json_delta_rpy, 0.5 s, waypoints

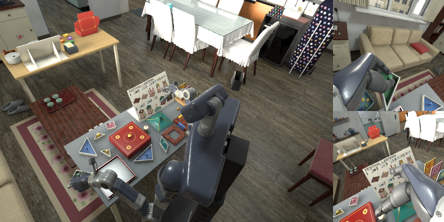R 419 -402 373, 69 33 -65, 43 -90 0, 96, tips 15 -12 123, 21 106 124, 4 106 125, -13 107 122, -28 104 102. L 568 300 308, 67 -39 -63, -50 -87 1, 2, tips 16 -34 124, 16 -57 126, 7 -45 63, -10 -43 56, -22 -42 51. Base. Camera 0 554 1315, 25 -64 -73, -91 -42 5

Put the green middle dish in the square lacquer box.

{"right": {"position": {"x": -1.1, "y": -2.0, "z": -0.3}, "rotation": {"roll": 0.1, "pitch": 0.0, "yaw": 0.0}, "thumb": {"thumb_x": 0.0, "thumb_y": 0.1, "thumb_z": 0.0}}, "left": {"position": {"x": -1.1, "y": -1.9, "z": 1.2}, "rotation": {"roll": 0.1, "pitch": 0.0, "yaw": 0.0}, "grip": 0.00, "thumb": {"thumb_x": 1.5, "thumb_y": -11.1, "thumb_z": -3.2}, "index": {"index_x": 1.5, "index_y": 10.9, "index_z": -3.7}, "middle": {"middle_x": 0.0, "middle_y": 0.0, "middle_z": -0.1}, "ring": {"ring_x": -0.4, "ring_y": 0.4, "ring_z": -0.4}, "little": {"little_x": 0.4, "little_y": 0.0, "little_z": -0.1}}, "base": {"forward": 8.1, "left": 12.9, "turn_left": 0.2}}
